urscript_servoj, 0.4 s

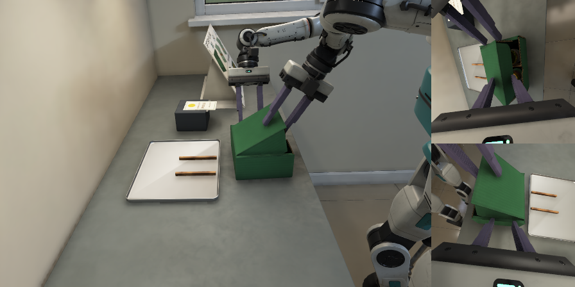R joints 73 31 -79 56 -70 80 -84, 561 -143 82, -13 52 -84, 97 23 -1, 50. L joints 102 -3 -113 97 -110 79 30, 476 -38 127, 50 13 -86, -83 -23 -51, 47. Torso joints 387. Base. Camera 433 732 523, 23 -83 -51, -97 -24 -5
servoj([1.2790, 0.5360, -1.3765, 0.9705, -1.2274, 1.3889, -1.4636]) # right
rq_move(156) # right
servoj([1.7769, -0.0541, -1.9636, 1.6854, -1.9116, 1.3771, 0.5157]) # left
rq_move(162) # left
set_torso([0.387])
set_base([0.000, 0.000, 0.0000])

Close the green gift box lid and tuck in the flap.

servoj([1.2866, 0.5455, -1.3742, 0.9762, -1.2274, 1.3942, -1.4638]) # right
servoj([1.7751, -0.0322, -1.9375, 1.6702, -1.8660, 1.3669, 0.4664]) # left
rq_move(164) # left
